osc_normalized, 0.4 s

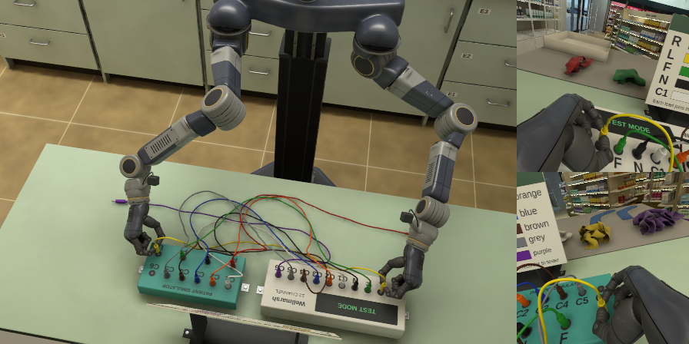R 659 -295 71, 30 64 -71, 91 -42 0, 1, tips 18 35 106, 19 57 108, 7 45 63, -10 43 56, -22 41 51. L 669 310 88, 34 -67 -66, -90 -43 -4, 1, tips 18 -35 106, 19 -57 108, 7 -45 63, -10 -43 56, -22 -42 51. Base. Camera 1362 103 1427, -60 -10 -80, -18 98 1

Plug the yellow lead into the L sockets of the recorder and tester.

[-0.001, 0.001, -0.051, 0.000, 0.000, 0.000, 1.00, 0.000, 0.000, 0.000, 0.000, 0.000, 0.000, 0.000, 0.000, 0.000, 0.000, 0.000, 0.000, 0.000, 0.000, 0.000, 0.002, -0.002, -0.046, 0.000, 0.000, 0.000, 1.00, 0.000, 0.000, 0.000, 0.000, 0.000, 0.000, 0.000, 0.000, 0.000, 0.000, 0.000, 0.000, 0.000, 0.000, 0.000, 0.000, 0.000, 0.000]
